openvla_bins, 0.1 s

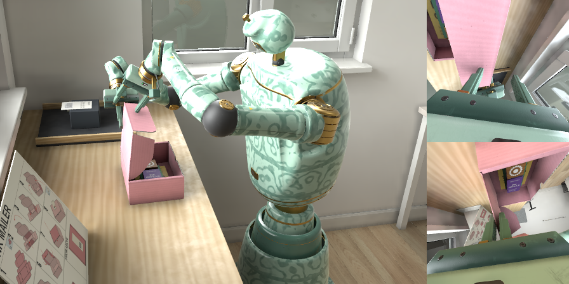R -286 -57 1584, 17 90 -40, 97 -8 24, 8. L -259 -117 1497, -57 62 54, -82 -37 -44, 62. Base. Camera 839, 4 -89 -45

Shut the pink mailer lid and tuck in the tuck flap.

128 128 128 128 128 128 7 128 128 128 128 128 128 145 128 128 128
